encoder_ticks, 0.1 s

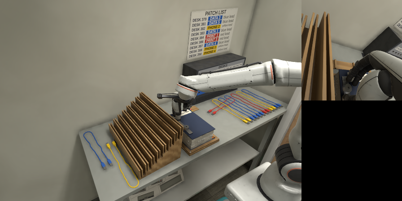R joints -41 0 109 -61 75 66, 521 236 125, 0 -3 -100, 87 -49 1, 33, tips 21 39 177, 34 94 178, 9 94 177, -14 58 94, -30 55 85. Torso joints 345. Base. Camera -99 695 705, 76 -37 -53, -45 -89 -1
1584,2054,3293,1349,2898,2796,33,21,39,177,34,94,178,9,94,177,-14,58,94,-30,55,85,345,0,0,2048

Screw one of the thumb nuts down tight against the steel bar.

1632,1977,3375,1457,2682,2633,33,21,39,176,34,93,177,9,93,178,-14,58,94,-30,55,85,345,0,0,2048
